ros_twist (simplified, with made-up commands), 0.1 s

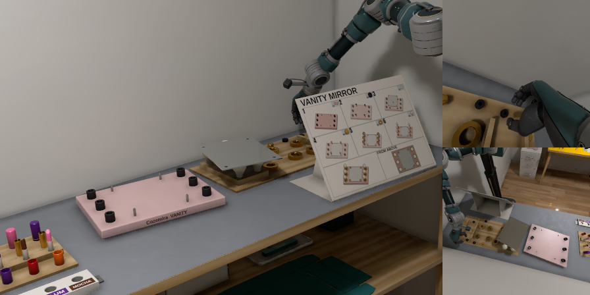R -51 -787 67, -1 1 -100, -29 -96 -1, 32, tips 15 23 125, 23 70 125, 6 71 125, -10 40 67, -21 39 60. Base. Camera 1286 732 677, -52 -79 -32, -82 56 -7

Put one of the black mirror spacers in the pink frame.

twist: {linear: {x: 0.001, y: -0.002, z: -0.034}, angular: {x: -0.04, y: -0.04, z: -0.01}}
gripper: {position: 0.033}
thumb: {thumb_x: 0.000, thumb_y: 0.000, thumb_z: 0.000}
index: {index_x: 0.000, index_y: 0.000, index_z: 0.000}
middle: {middle_x: 0.000, middle_y: 0.000, middle_z: 0.000}
ring: {ring_x: 0.000, ring_y: 0.000, ring_z: 0.000}
little: {little_x: 0.000, little_y: 0.000, little_z: 0.000}
cmd_vel: {linear: {x: 0.000, y: 0.000}, angular: {z: 0.00}}
